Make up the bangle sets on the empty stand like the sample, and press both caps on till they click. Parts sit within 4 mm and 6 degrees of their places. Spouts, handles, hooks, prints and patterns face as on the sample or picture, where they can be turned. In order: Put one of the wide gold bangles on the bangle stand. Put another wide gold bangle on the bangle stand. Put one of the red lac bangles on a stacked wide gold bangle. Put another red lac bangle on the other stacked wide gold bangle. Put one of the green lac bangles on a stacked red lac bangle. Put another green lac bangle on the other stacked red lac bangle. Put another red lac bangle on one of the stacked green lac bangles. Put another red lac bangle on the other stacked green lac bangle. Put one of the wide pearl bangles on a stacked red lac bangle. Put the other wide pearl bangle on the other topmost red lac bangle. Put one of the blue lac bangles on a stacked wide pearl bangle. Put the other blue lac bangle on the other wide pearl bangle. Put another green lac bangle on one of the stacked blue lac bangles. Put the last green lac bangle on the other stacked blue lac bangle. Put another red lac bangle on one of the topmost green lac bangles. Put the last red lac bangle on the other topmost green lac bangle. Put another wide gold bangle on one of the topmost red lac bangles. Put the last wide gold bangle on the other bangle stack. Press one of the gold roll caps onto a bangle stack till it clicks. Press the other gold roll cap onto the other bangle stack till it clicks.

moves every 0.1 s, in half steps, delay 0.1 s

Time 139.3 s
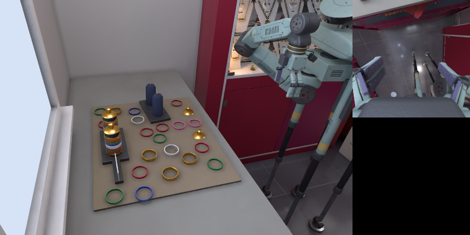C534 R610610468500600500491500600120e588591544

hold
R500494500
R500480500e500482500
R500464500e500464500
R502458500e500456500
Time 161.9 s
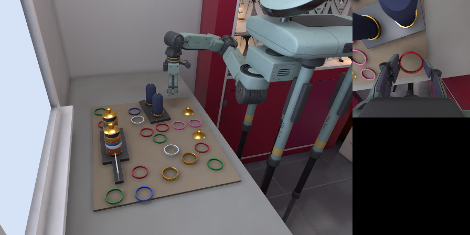C534 R501647531500600500491500600058e572606581

R431432484500502500500e437452467
R418458481e429468464
R410484481500502502500e424482463
R427502485
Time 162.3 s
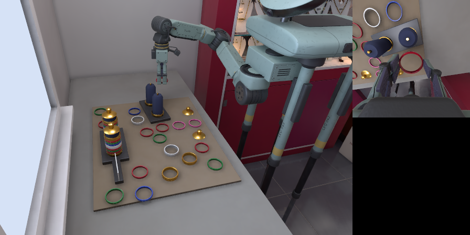C534 R486630527501600500493501600058e558597574

R457512491500502502500
R481510496
hold
hold
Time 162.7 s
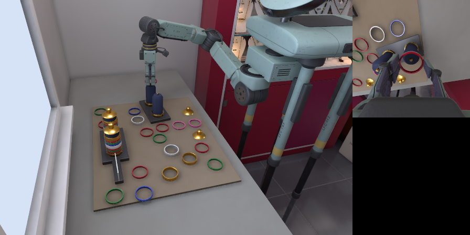C534 R475631525501600500494500600058e549596569

hold
R500514500
R498530500
R498540500
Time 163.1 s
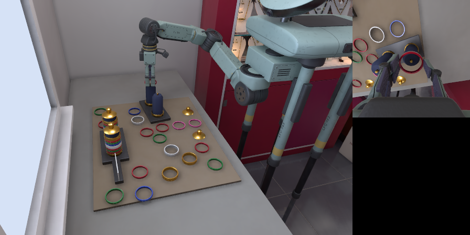C534 R474633525500600500494500600058e549597570

R500546500
R502558500
R500568502
R500576500
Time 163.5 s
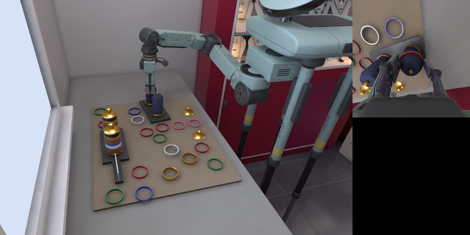C534 R474643525500600500494500600058e549602572

R500572500
R500548500
R500524500500500500512
R500508500
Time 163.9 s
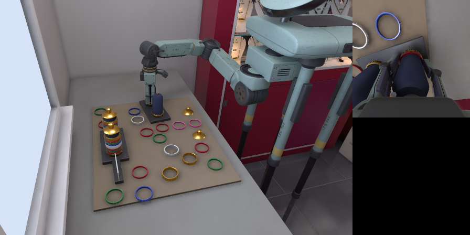C534 R474658525500600500494500600058e549609574

hold
hold
hold
hold
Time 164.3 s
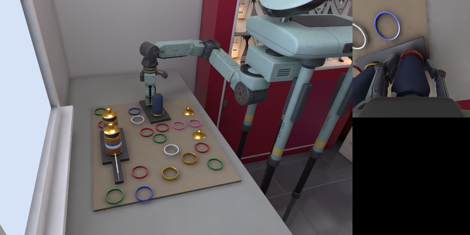C534 R474658525500600500494500600070e549610574

R500468500
R500436500500502502500
R500414500
R500406498500502500500
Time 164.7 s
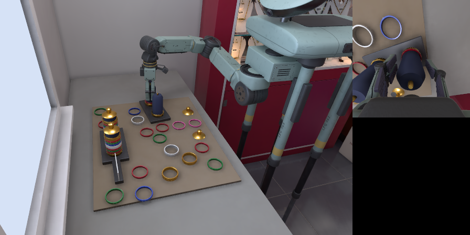C534 R474649525499600500495500600070e549606573

R499404486e491444475
R499414467500502498500
R498448437
R499480410500502500500
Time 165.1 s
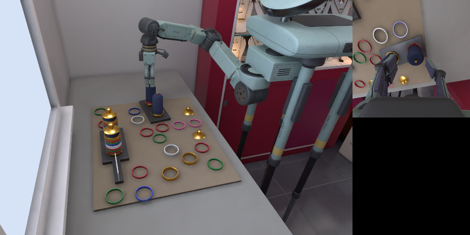C534 R474632522500600500496500600070e547596569

R498498398
R498500396500502500500
R498502396500502500500
R498506398500502500500e456480450
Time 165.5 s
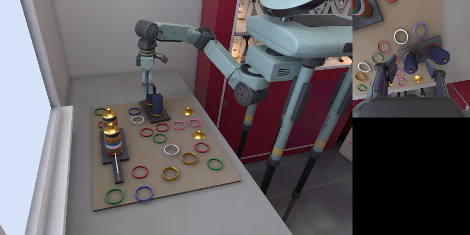C534 R474629498500600500498500600070e538591560

R499522402500502500500
R499540412498502500500
R498566435498502500500
R498586453498502500500
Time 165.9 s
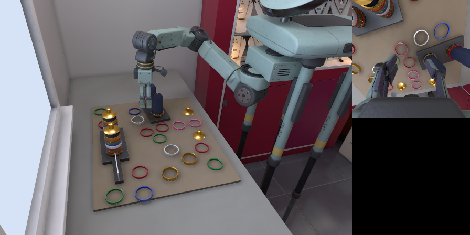C534 R474635478500600501499499600070e528589550

R500596463498502500500
R501590467
R499568478
R499544486
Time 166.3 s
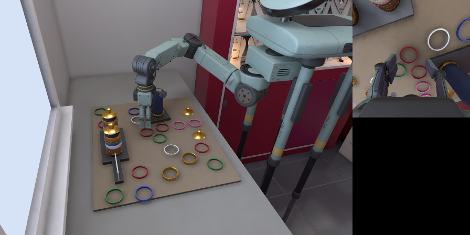C534 R474655470500600500500500600070e522597547

R501520496
R502506500500502500500
hold
hold
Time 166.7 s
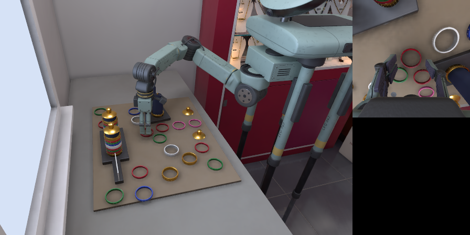C534 R474659469500600500501500600070e520600547

R498518500
R498536500e499510504
R500532500
R500516500500500500479
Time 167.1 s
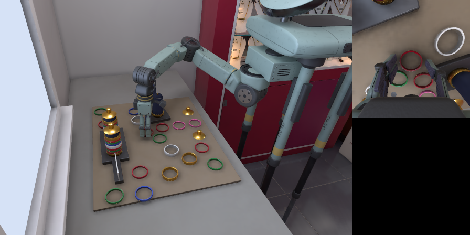C534 R474663469500600500501500600070e520601547

R500508500
R500506500
hold
hold
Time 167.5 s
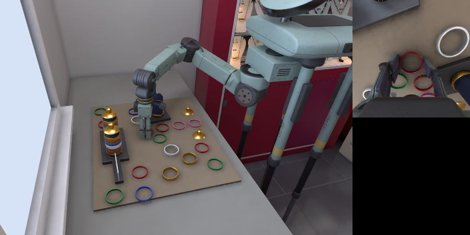C534 R474666469500600500501500600058e519602547

hold
hold
R500470502
R502436508
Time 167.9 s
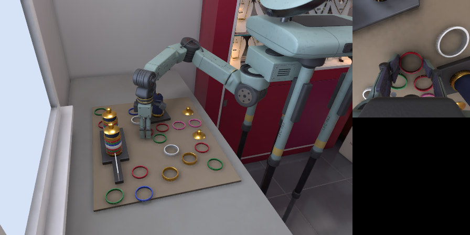C534 R474666469500600500501500600058e519602547

R506414519
R511406530500498500500
R512404538
R513408542
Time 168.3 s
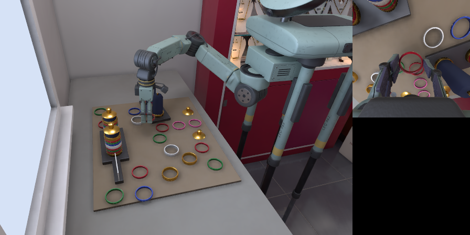C534 R475646474500600500500500600058e524595549

R518420555
R524440571502498500500
R529466584e560494548
R530490592e565506555
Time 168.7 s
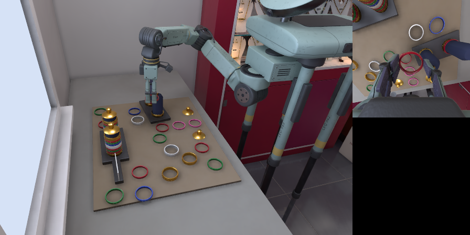C534 R480630487499600500499500600058e533589555

R524506573500498498500e551514544
R516512544
R506510517
R501504506
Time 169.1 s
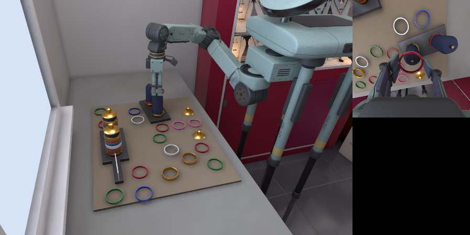C534 R484631500500600499499501600058e544592564

hold
hold
R500516500
R498530500
R498538500
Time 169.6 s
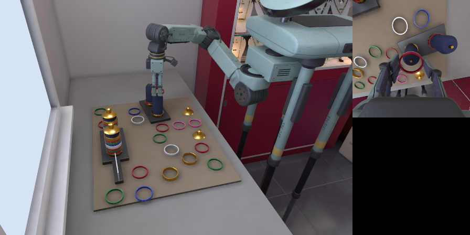C534 R484633501500600500499500600058e544592565

R500544498
R500558500
R500568500
R500576500
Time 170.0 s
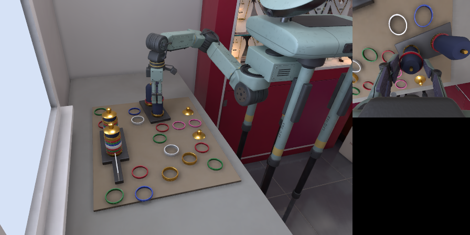C534 R484643501500600500499500600058e544597567

R500570500
R500548500
R500524500500500500511
hold
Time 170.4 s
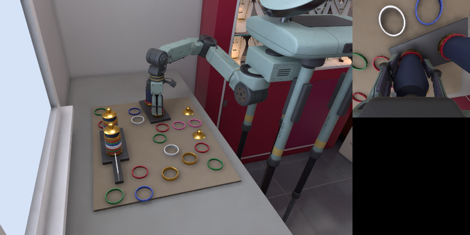C534 R484657501500600500498500600058e543604569

hold
hold
hold
hold
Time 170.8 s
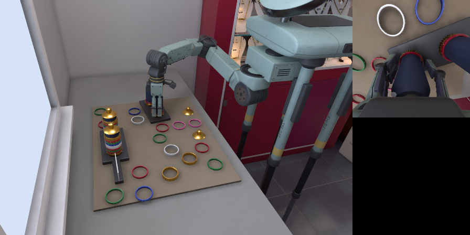C534 R484658501500600500499500600069e543605569

R500470500500504500500e505478497
R500438500500506500500
R500414500500506502500
R496408501500506500500
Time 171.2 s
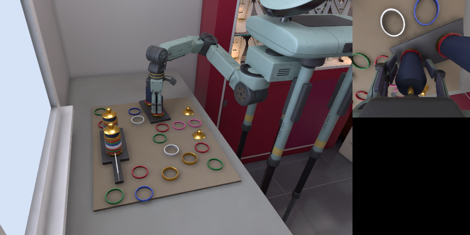C534 R484652501500600500501500600069e543600568

R476414503500508500500
R454430504500508500500
R426464506500506500500
R408496508500506500500
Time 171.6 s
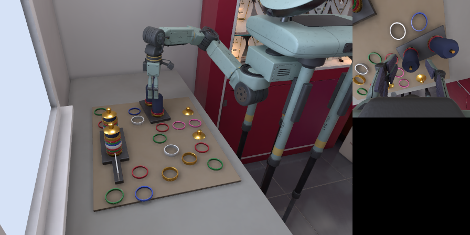C534 R479633501500600500506500600069e542593564

R400520510502508500500
R404534509502508500500
R408542510500506502500
R406546510500506502500
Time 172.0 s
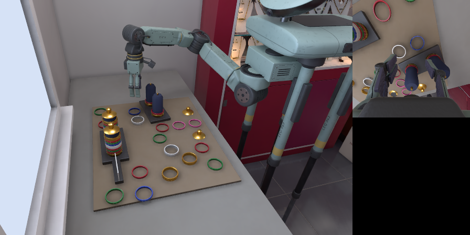C534 R461635503501600500511500599069e529595555

R406548510500506502500
R408548510500506502500
R406548510501508504500
R408548510503508503500
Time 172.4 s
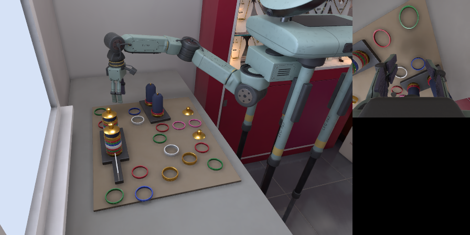C534 R438645505501600499516500599069e517602544

R406548508502506502500
R410548508500506502500
R436544506501506504500
R464534506
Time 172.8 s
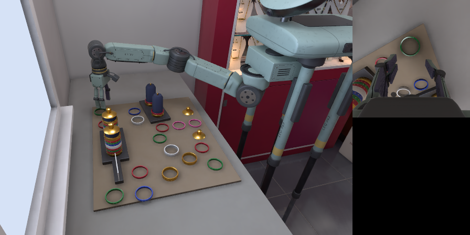C534 R419654507501600499521501598069e505609526

R482518504
R494506501502500502500
hold
hold
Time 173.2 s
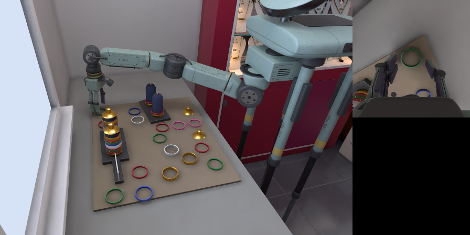C534 R414659507500600500523500597069e503612519

R498520500
R498538498
R498534500
R500518500500500500479
